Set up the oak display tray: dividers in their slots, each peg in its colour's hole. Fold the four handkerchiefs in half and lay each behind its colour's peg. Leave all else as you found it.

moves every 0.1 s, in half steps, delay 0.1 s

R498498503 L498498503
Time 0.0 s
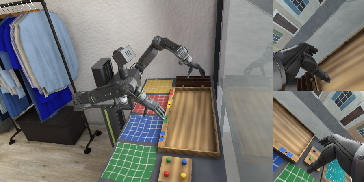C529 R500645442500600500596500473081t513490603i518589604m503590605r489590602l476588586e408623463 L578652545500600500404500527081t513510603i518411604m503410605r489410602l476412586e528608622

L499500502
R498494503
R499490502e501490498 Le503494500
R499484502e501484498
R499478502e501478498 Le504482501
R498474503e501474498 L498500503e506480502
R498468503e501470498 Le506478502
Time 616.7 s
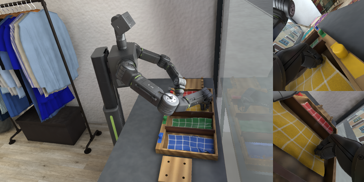C529 R584703520500600500527500596000t512539603i517544606m504541605r489538602l477540592e519642459 L541703524494598480527521594000t512461603i518456606m504459605r489462602l477460592e533648624

L480498503
L483500503
L485500504
L488500503
L490500503
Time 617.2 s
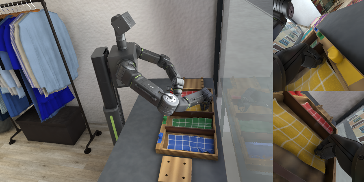C529 R584703520500600500527500596000t512539603i517544606m504541605r489538602l477540592e519642459 L538703525494598480526521594000t512461603i518456606m504459605r489462602l477460592e533648625

hold
hold
hold
L497498500
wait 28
L499494502
L500488503
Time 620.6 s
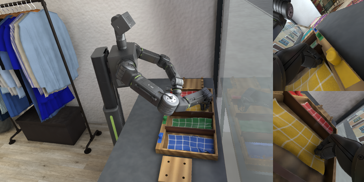C529 R584703520500600500527500596000t512539603i517544606m504541605r489538602l477540592e519642459 L537703525494598480527521594000t512461603i518456606m504459605r489462602l477460592e533648625

L502480504503500500500
L502476504507500497500
L504472505510500497500
L506470505512500497500
L509468509515500496500
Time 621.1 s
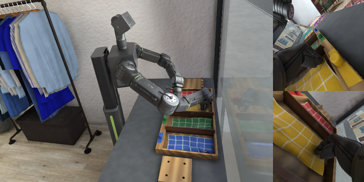C529 R584703520500600500527500596000t512539603i517544606m504541605r489538602l477540592e519642459 L537699525495599484527517595000t512461603i518456606m504459605r489462602l477460592e535645625

L512468511516500494500
L512470514519500494500
L514474515519500494500e521458491
L513478517519500494500
L513480519519500494500m500504498r500496500l500496500
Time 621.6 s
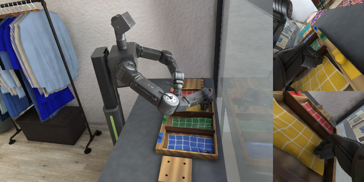C529 R584703520500600500527500596000t512539603i517544606m504541605r489538602l477540592e519642459 L540693528499600495527505596000t512461603i518456606m504459605r489462602l477460592e539637624

L512484521518500496500t501493497i499507498m500502499
L512486521518500496500t500499499i500503499m499500500
L509488521515500496500t500500499i500503499
L509490519512500497500t500499499
L505494514510500497500
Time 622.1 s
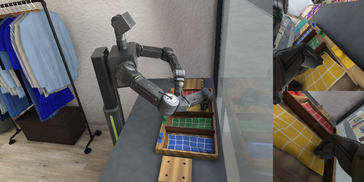C529 R584703520500600500527500596000t512539603i517544606m504541605r489538602l477540592e519642459 L543691532502600507527493596000t512464604i518458605m503459605r489458602l477456592e541632623

Lt501496499
Lm501500500
hold
Lt500497499
hold
hold
